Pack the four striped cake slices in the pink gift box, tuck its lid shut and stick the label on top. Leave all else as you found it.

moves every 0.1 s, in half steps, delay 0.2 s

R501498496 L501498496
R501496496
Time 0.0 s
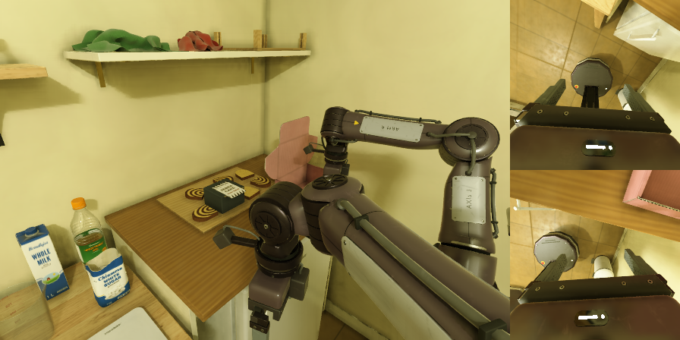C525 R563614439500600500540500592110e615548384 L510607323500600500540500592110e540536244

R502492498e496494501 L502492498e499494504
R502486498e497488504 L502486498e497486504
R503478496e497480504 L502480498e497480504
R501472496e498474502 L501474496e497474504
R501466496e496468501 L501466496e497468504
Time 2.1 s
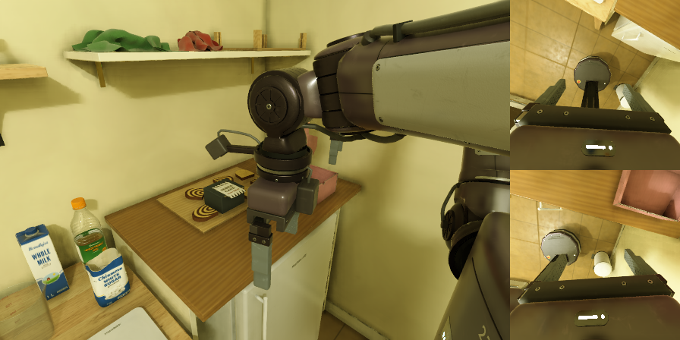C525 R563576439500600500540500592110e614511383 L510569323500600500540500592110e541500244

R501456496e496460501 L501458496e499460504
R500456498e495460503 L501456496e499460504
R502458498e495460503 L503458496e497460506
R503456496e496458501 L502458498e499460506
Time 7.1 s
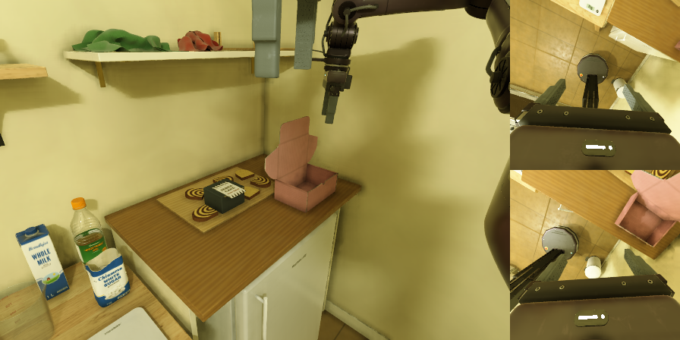C525 R552551441492600498513503599110e623476406 L510508323500600500540500592110e540437243

R454556480505490519500e513588522
R453552477505494521500e512592516
R453548475505496523500e509598509
R453542475507498523500e508600503
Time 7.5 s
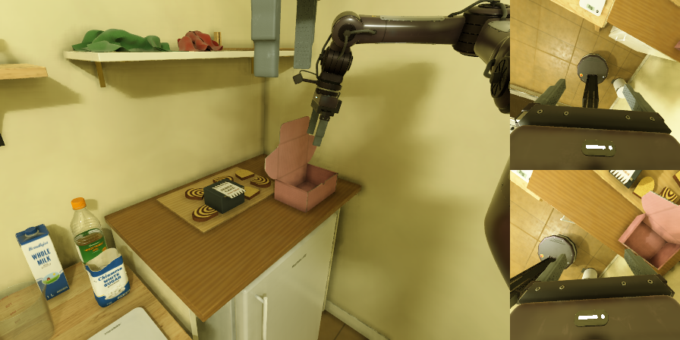C525 R543565438479598500503501600110e626495412 L510508323500600500540500592110e540437243

R453536477507502523500e507598495
R455530478507506525500e508596487
R458524480507510525500e507598479
R466518485507514525500e506600471
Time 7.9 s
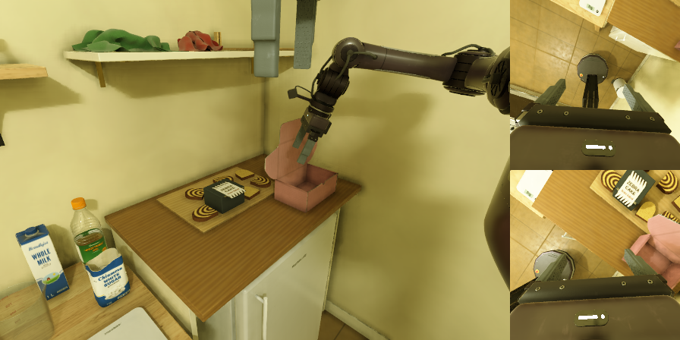C525 R532575433462593503502497600110e628517413 L510507323500600500540500592110e540437243

R469512488507518523500e501598464
R477510491505520521500e496596457
R482506496505524521500e495590451
R492508499503526519500e494586445
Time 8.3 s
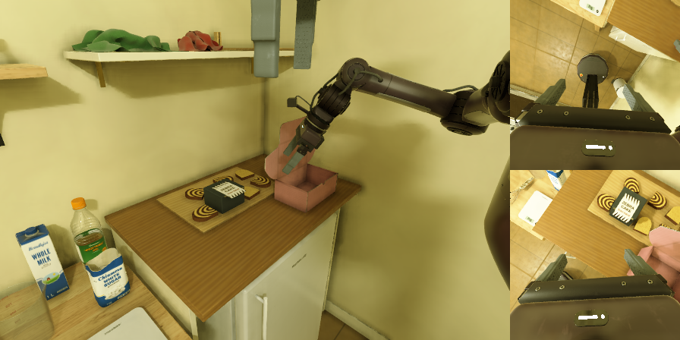C525 R523580431447584513514494599110e630539406 L510508323500600500540500592110e540437243

R502508500502528514500e490580440
R512510504500532512500e489574434
R520512505499534510500e487568432
R526516504499534508500e486564427
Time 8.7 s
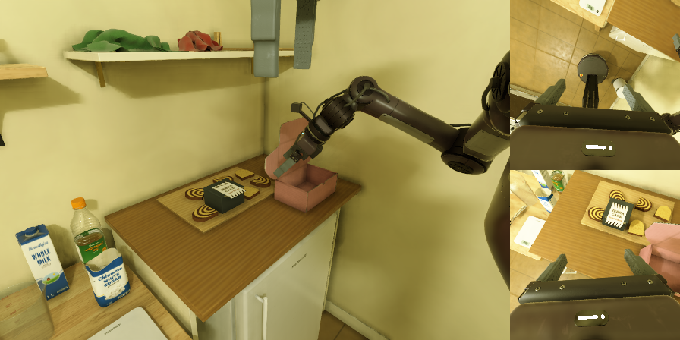C525 R521582431440576526533495594110e628559394 L510508323500600500540500592110e540437243

R534518503497534506500e486556425
R540520502495534503500e484548427
R547522498494534499500e482540427
R551526493492532497500e480534429
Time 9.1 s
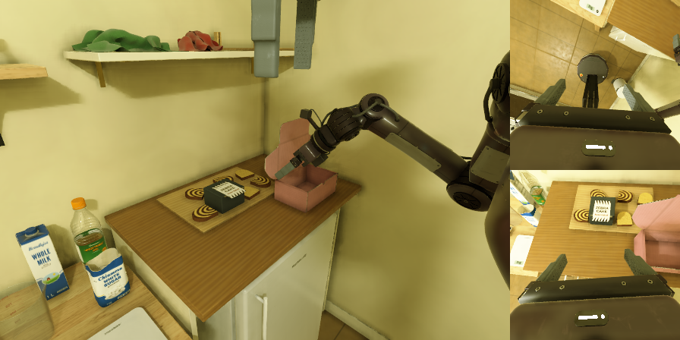C525 R527586432444573540557499582110e626573378 L510508323500600500540500592110e540437244

R552528491490532497500e481528431
R552530487491530495500e481524435
R553528483491528495500e483518437
R553526481491528493500e484514441
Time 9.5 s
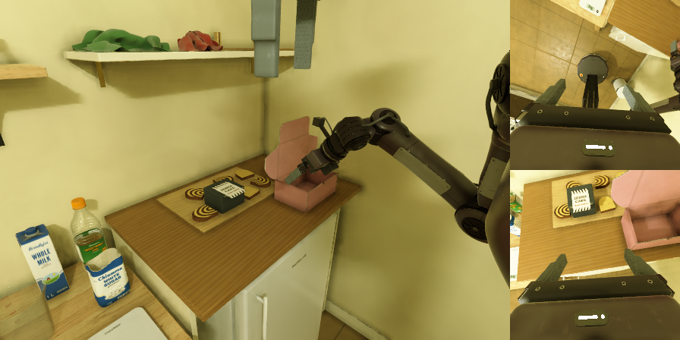C525 R537592432456576548576503565110e622580362 L510508323500600500540500592110e540437244

R549524479491524493500e483510447
R546524476489522492500e484506453
R544522476489520492500e486506458
R540520477491518493500e487502462
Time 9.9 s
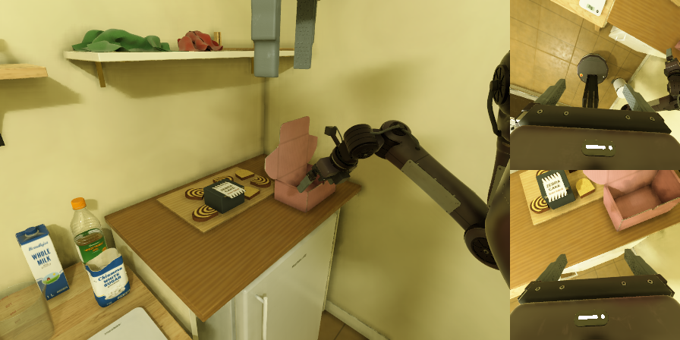C525 R548598428469581549587503549110e618584348 L510508323500600500540500592110e540437244

R535518479493514493500e488504468
R529514480493512493500e489502474
R523510481495510495500e491500481
R516506486496508497500e494500487
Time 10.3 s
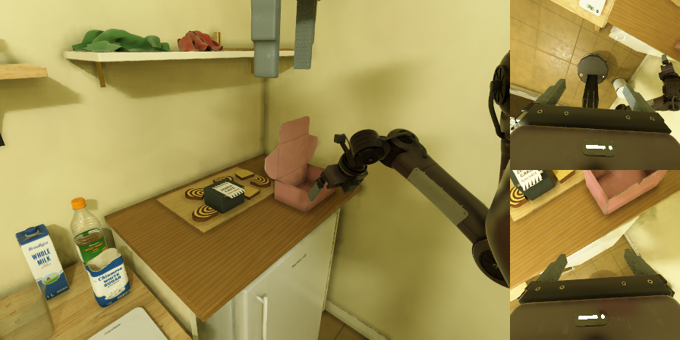C525 R557603424480586547593502536110e616584338 L510508323500600500540500592110e540437244

R514504490496504497500e495500491
Re497498495
hold
hold
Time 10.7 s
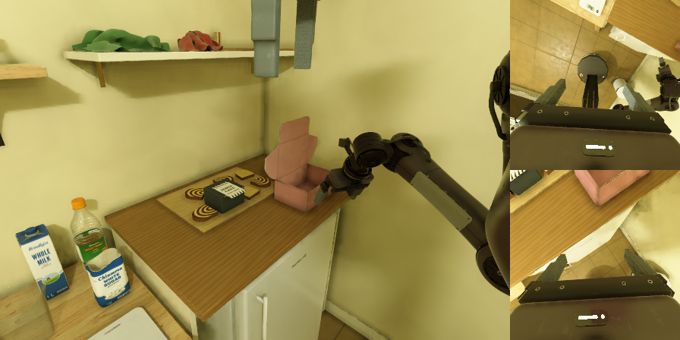C525 R561605421486588544595500531110e614584334 L510507323500600500540500592110e540437244

hold
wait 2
R503496494
hold
hold
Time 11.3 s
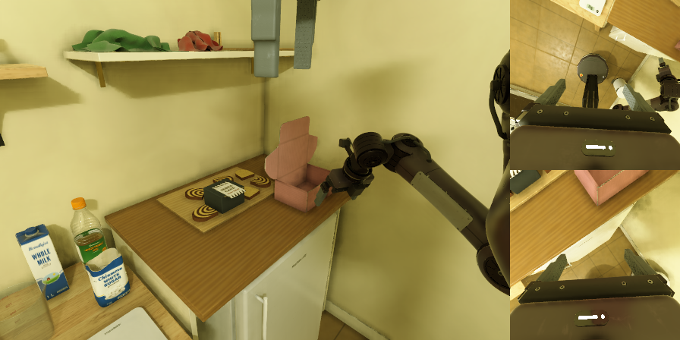C525 R561605421486589544595500531110e614584334 L510508323500600500540500592110e540437244

hold
E506505
E527524
E557552
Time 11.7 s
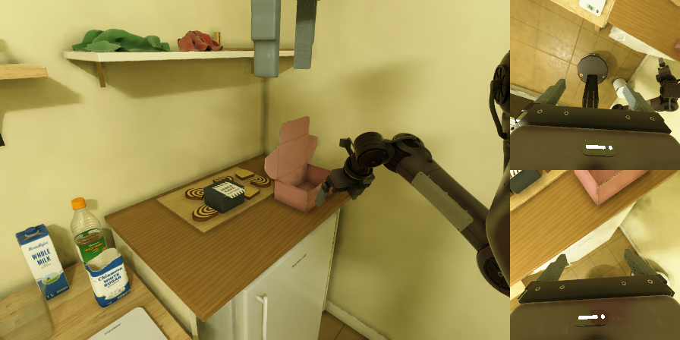C525 R561605420486589544595500531110e614584333 L510508323500600500540500592110e540437244

E582574
E588580
E571564
hold
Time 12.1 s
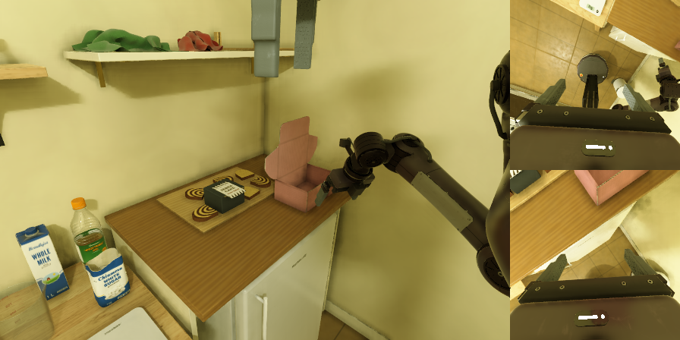C525 R561605420486589544595500531110e614584334 L510508323500600500540500592110e540437244

hold
hold
hold
hold
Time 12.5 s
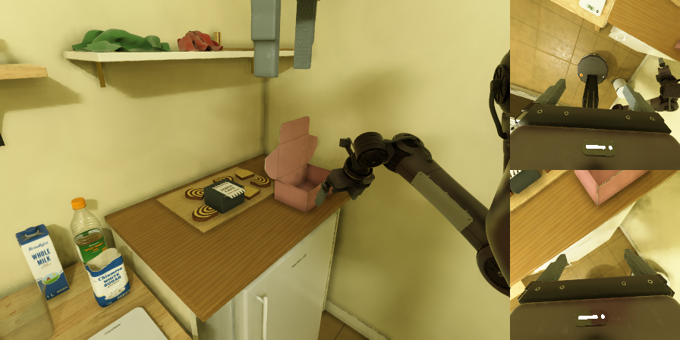C525 R561605420486589544595500531110e614584334 L510508323500600500540500592110e540437244

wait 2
R487506534498492499460
R471516574495482497460
R463520588495476497460
R462520590496476495500
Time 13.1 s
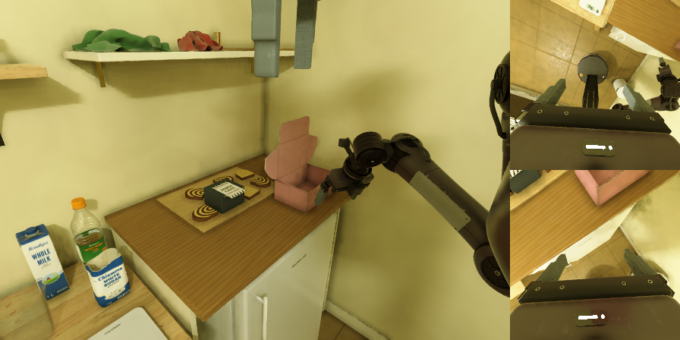C525 R560606423485589543594500533110e611585336 L510507323500600500540500592110e540437244

R466518588496478495500
R469514587495478497460
R468514585497478498461
R466516585497476498500
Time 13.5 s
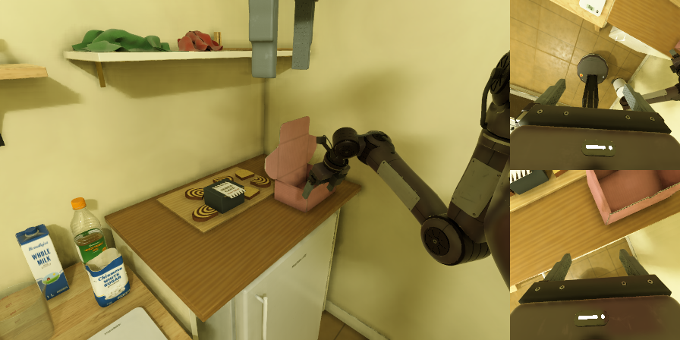C525 R552611443481591536587499549085e599584355 L510508324500600500540500592110e540437244

R467518586495476497500
R466516588495476497500
R466516588495476497500
R471516581497480498500
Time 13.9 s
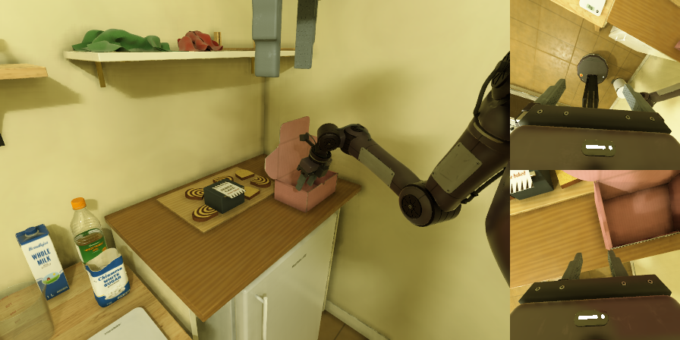C525 R544615463477593528577500564046e597577377 L510507323500600500540500592110e540437243

R485508548499488497500
R498498513
hold
hold
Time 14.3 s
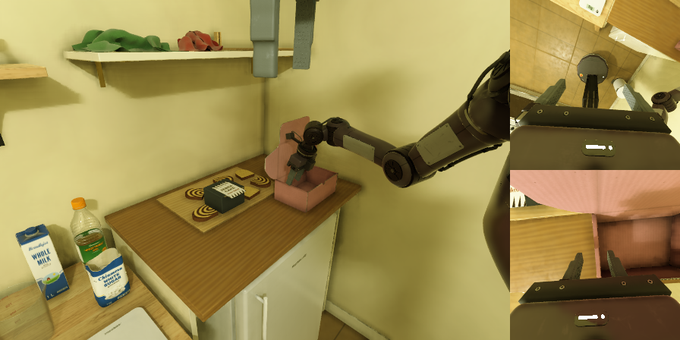C525 R538619479476595521567500574046e594564394 L510508324500600500540500592110e540437243

hold
hold
hold
R501498498
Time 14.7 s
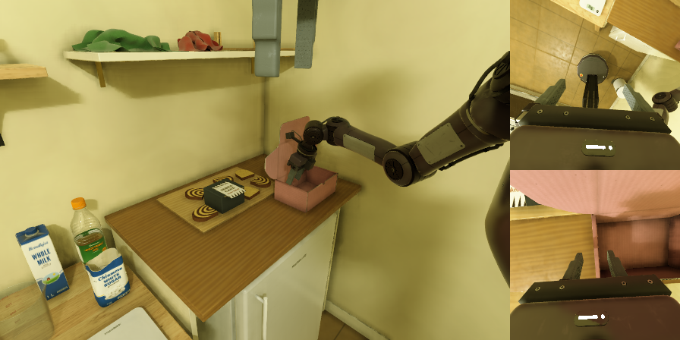C525 R538619479476595522567500574046e594564394 L510507323500600500540500592110e540437243

R502498497
hold
hold
hold
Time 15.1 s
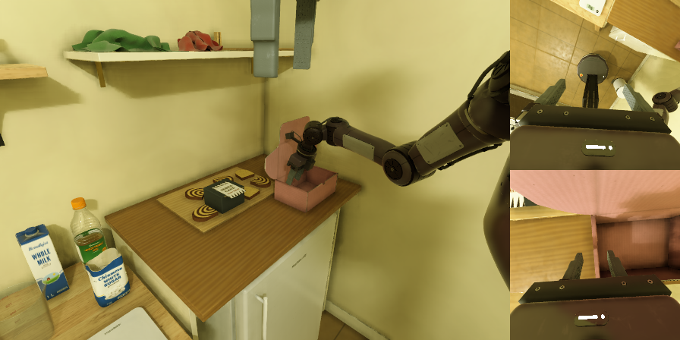C525 R538619480476595522567500574046e594564395 L510508324500600500540500592110e540437243

R501520498
R503542499502502501500
R504550498
R502546497
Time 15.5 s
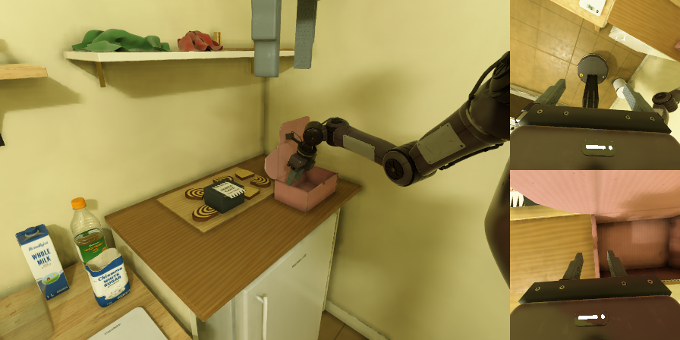C525 R538621480476595522567500574046e594564395 L510507323500600500540500592110e540437243

R502544497500500500500
R502542497
R501522496
R501504496
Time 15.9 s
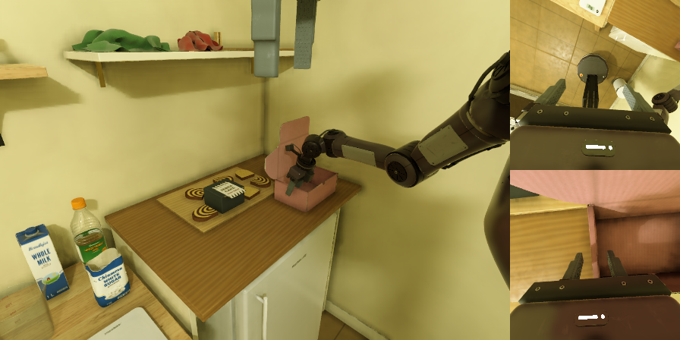C525 R538632480476595522568500574046e595564395 L510508323500600500540500592110e540437243

hold
R502498497500500500460
R502496497500500500460
R502496497500500500460
hold
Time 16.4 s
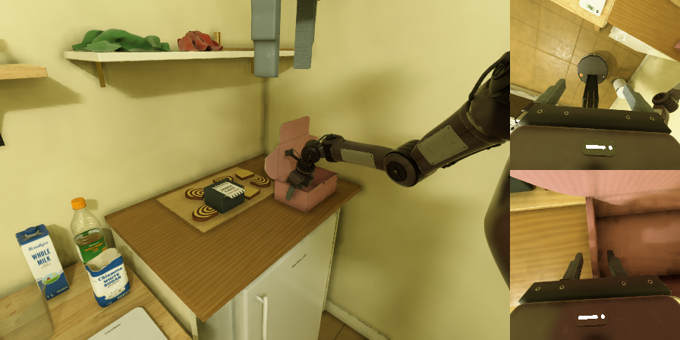C525 R538636480476595522568500574046e595564395 L510508323500600500540500592110e540437243

R501496496500500500462
hold
hold
hold
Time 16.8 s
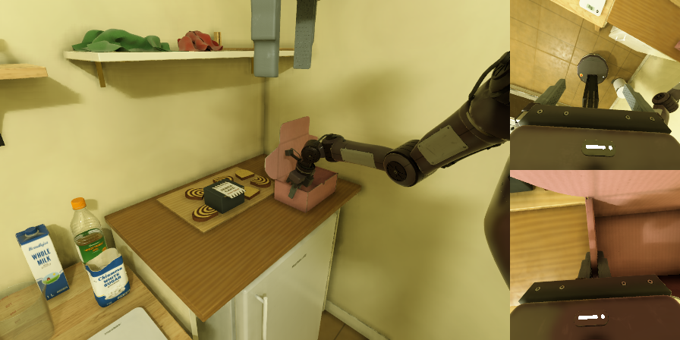C525 R538636480476595522568500574009e595564395 L510508323500600500540500592110e540437243

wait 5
R502494494
hold
hold
R501496498502500501500
R499496494
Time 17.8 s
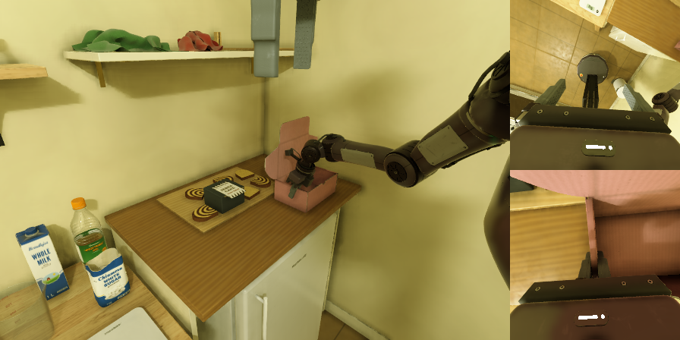C525 R538636479476595522568500574009e595564395 L510508323500600500540500592110e540437243

R490496482
R480496468
R476496463
R474496459
R466496446
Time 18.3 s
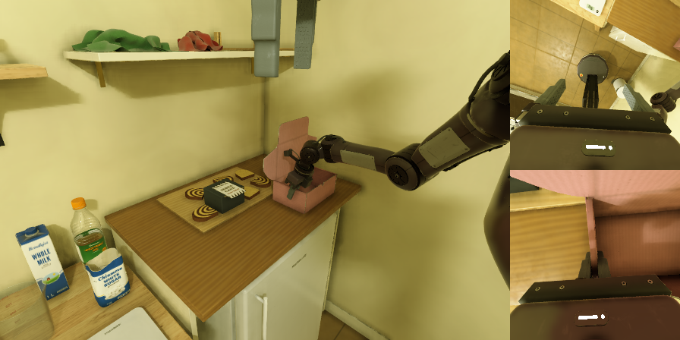C525 R536636476476594522568500574009e595566392 L510508324500600500540500592110e540437243

R456498435
R451498429
R452496428
R450496427
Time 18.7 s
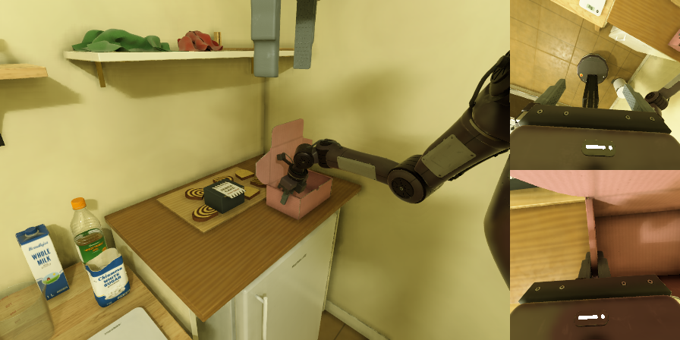C525 R528635466476594522568500574009e595571386 L510508323500600500540500592110e540437243

R452498428
R451496429
R451496429
R452498428
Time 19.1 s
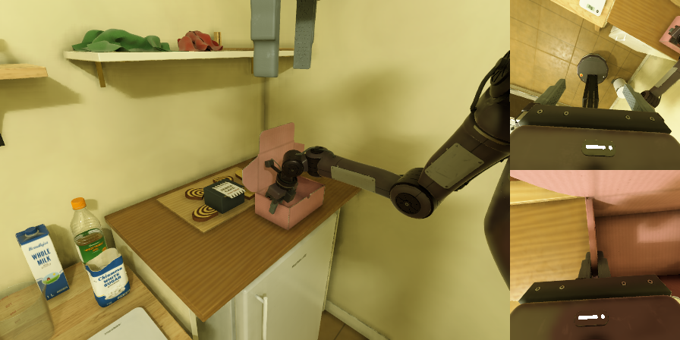C525 R517635450476595522568500573009e594576378 L510508323500600500540500592110e540437243

R452498428
R451496429
R451496429
R451496429
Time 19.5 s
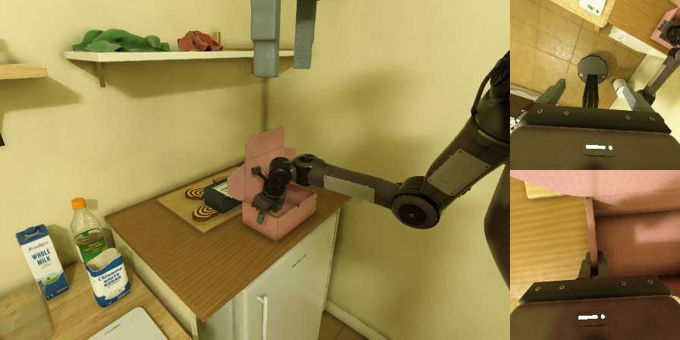C525 R505635435476595522568500574009e592578373 L510508323500600500540500592110e540437243

R451496429
R452496430
R452496428
R452496428
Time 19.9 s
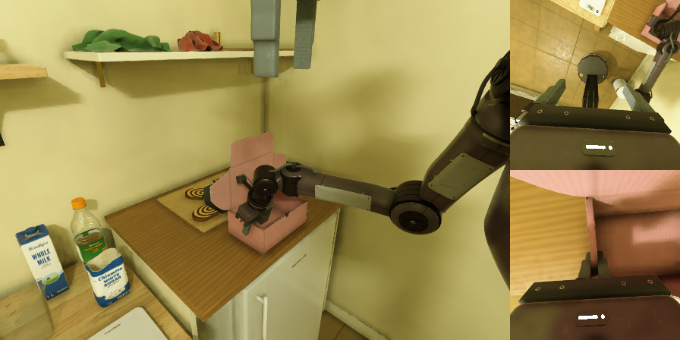C525 R494635420476595522568500573009e588579370 L510508323500600500540500592110e540437243

R452496430
R451498429
R451498429
R451496429
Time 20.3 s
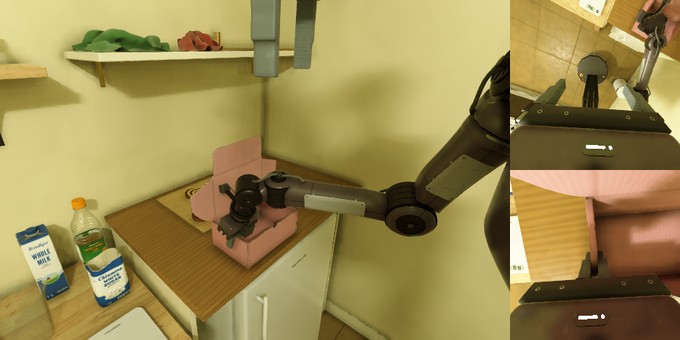C525 R484635407476595522568500574009e583578367 L510508323500600500540500592110e540437244

R452496428
R453496429
R454496432
R459496439
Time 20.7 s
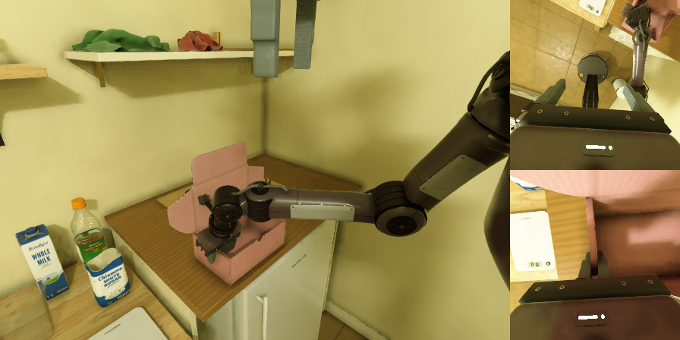C525 R472635390476595522568500574009e574576365 L510508323500600500540500592110e540437244

R466496449
R476498463
R484498473500500500526
R493496486
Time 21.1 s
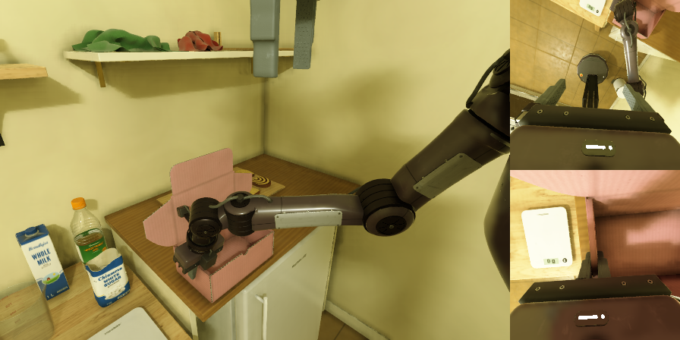C525 R463635378476595522568500574009e566573361 L510508323500600500540500592110e540437244

hold
hold
hold
hold
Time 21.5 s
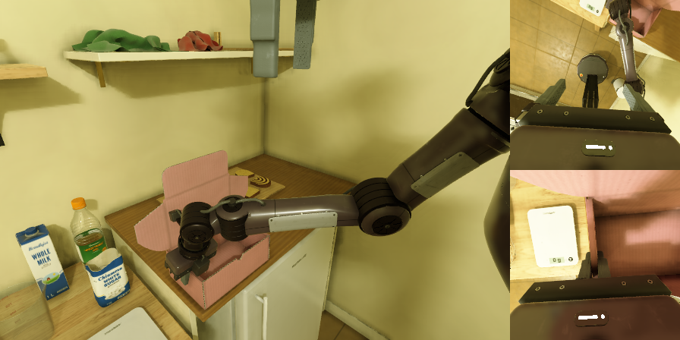C525 R460635373476595522568500573014e563572360 L510508323500600500540500592110e540437243

R503492499
R503460499
R503426499
R501410498
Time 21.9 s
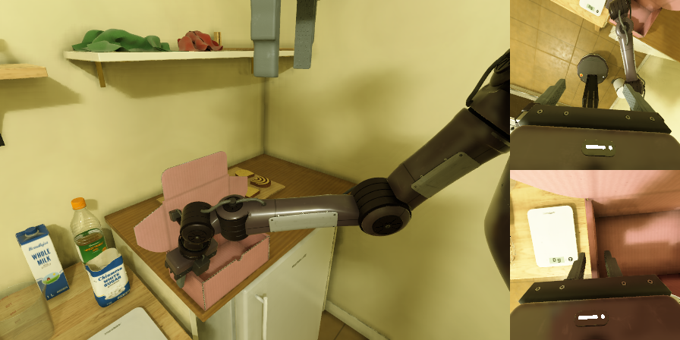C525 R460634373476595522568500573035e563572360 L510508323500600500540500592110e540437243

R503414499
R502446497
R501482498
hold
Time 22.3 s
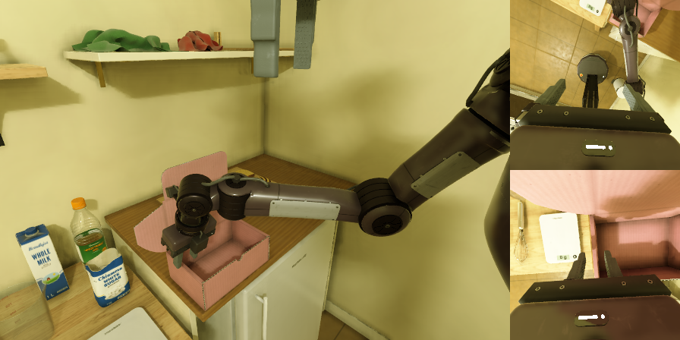C525 R460617373476594522568500574035e564572360 L510508323500600500540500592110e540437243

hold
hold
hold
hold
